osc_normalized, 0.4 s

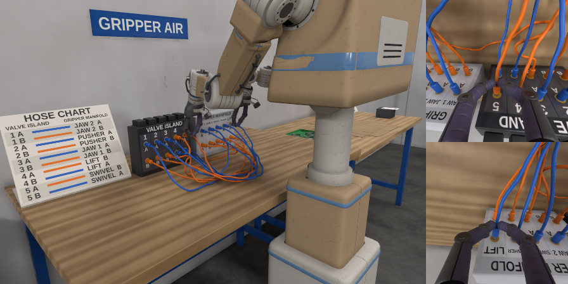R 550 -207 133, 31 1 -95, -3 100 0, 2, tips 0 -10 147, 0 8 147. L 546 73 136, 35 -8 -93, -2 99 -10, 2, tips 0 9 147, 0 -10 148. Base. Camera -351 792 416, 71 -66 -27, -69 -73 -3

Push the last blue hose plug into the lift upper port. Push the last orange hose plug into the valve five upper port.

[0.037, -0.008, 0.015, 0.001, 0.046, 0.029, 1.00, 0.000, 0.000, 0.000, 0.000, 0.000, 0.000, 0.032, -0.005, 0.003, -0.008, 0.014, 0.013, 1.00, 0.000, 0.000, 0.000, 0.000, 0.000, 0.000, 0.000, 0.000, 0.000]
